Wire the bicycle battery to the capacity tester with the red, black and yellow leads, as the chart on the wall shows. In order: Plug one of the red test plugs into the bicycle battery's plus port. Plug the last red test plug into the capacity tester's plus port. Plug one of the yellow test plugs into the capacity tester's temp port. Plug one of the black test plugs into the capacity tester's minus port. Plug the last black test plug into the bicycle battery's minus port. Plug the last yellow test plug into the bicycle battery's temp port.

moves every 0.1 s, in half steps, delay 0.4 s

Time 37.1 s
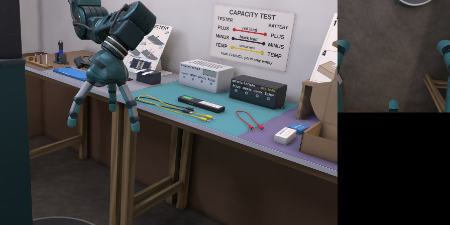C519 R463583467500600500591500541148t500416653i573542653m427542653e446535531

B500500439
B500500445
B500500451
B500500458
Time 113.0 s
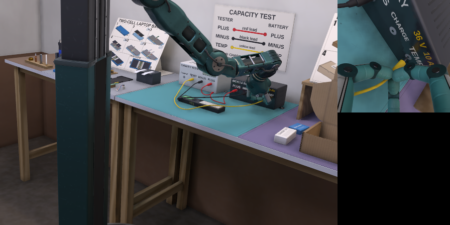C519 R612618653543575550590467472001t500490637i505503634m491505638e543567590

R504498506
R504498508
R506498508t500507495i496498497m509495493
Rt500508495i495497496m510494492
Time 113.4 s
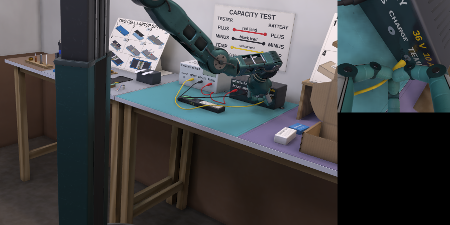C519 R613618653543575550590467472001t500490637i505503634m491505638e545565590

Rm511494492
R502498504
hold
R504498506
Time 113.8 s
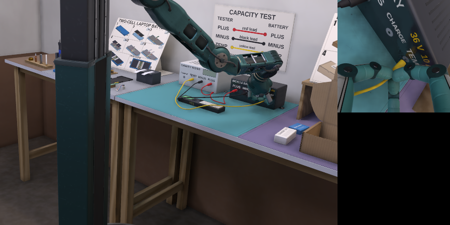C519 R613618654543575550590467472001t500490637i505503634m491505638e545564591

R509500511
R513498515
R515496519
R517496521
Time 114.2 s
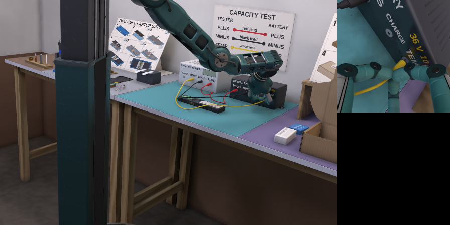C519 R613618654543576550590467472001t500490637i505503634m491505638e546564591

R515496517
R515492515
R515490515
R511492511
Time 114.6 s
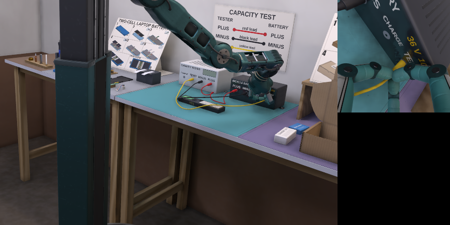C519 R614618655542576549590468472001t500490637i505503634m491505637e548560593

R504496506
R500500500
R498502496
R496502496
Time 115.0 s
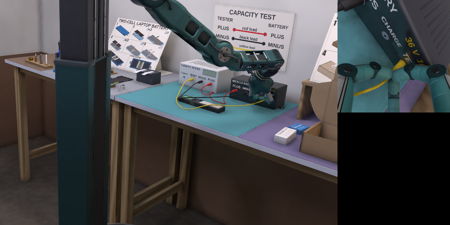C519 R614618655542576549590468472001t500489637i505503634m491505637e548560593

R496502496t500506496i497498498m508495494
Rt500507495i496498497m509495493
Ri495497497m510494492
Rt500508494i494497495m511494491
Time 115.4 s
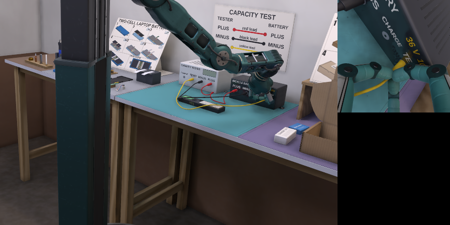C519 R614618655543575550590467472001t500490637i505503634m491505638e546563592

Rt500507495i495497496m510494492
R500502498t500500497i502501499m503498495
Rt500492499i510506502m494503498
Rt500489501i513507503m491505499
R498498496t500490501m490506501
R496494496t500495500i507504501m494504501
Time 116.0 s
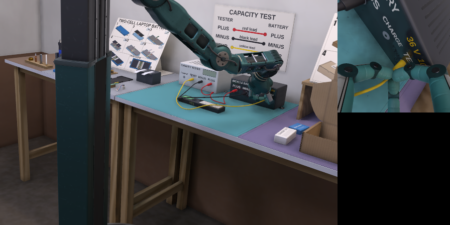C519 R614618655543575550590467472001t500490637i505503634m491505638e546563592

R494488494t500499499i506503501
R489480489
R485472481t500497500i505503501m497502500
R478462473504502498500t500494500i505503500m495503500
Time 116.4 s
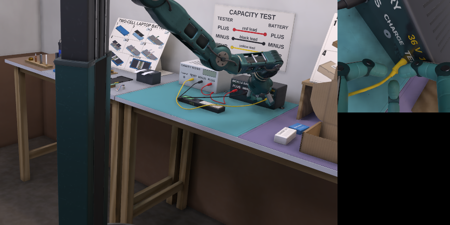C519 R614618654543575550590467472024t500479637i516509636m482510637e546564591

R470456464506504496500i503502500
R463448454510506493500
R459442451512508493500
R457444451512508493500
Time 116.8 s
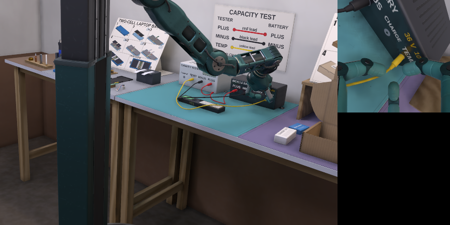C519 R611613652543575550590467471031t500477636i521512637m480512637e543567590

R461450454510508493500
R468460462508506496500
R476472473
R489486487
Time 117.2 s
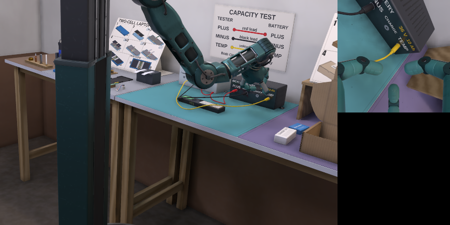C519 R602600641550568553586465464038t500473636i524514637m476514637e532580581

hold
hold
R500500502500500498500
hold
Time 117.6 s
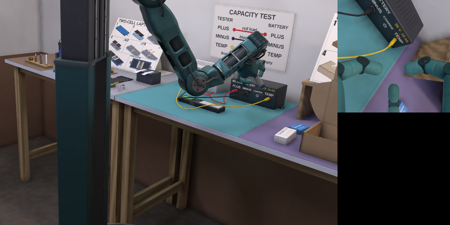C519 R597593635553565554584464460038t500473636i524514637m476514637e528583577

hold
hold
hold
hold
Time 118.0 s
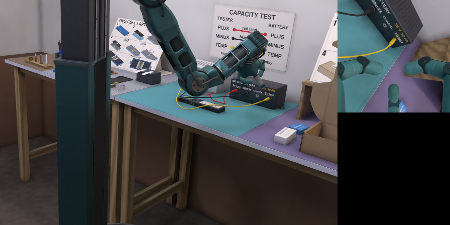C519 R597593635554565554584464460038t500473636i524514637m476514637e528583577

hold
hold
hold
hold
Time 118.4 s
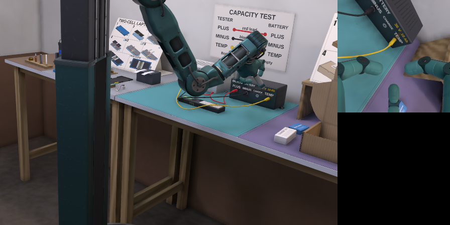C519 R597593635554565554584464460038t500473636i524514637m476514637e528583577

hold
hold
hold
hold
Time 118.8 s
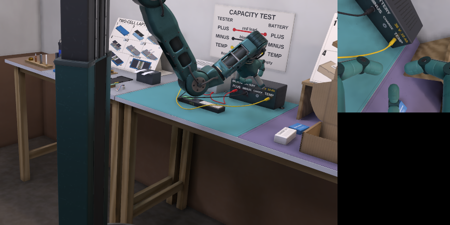C519 R597593635554565554584464460038t500473636i524514637m476514637e528583577

done
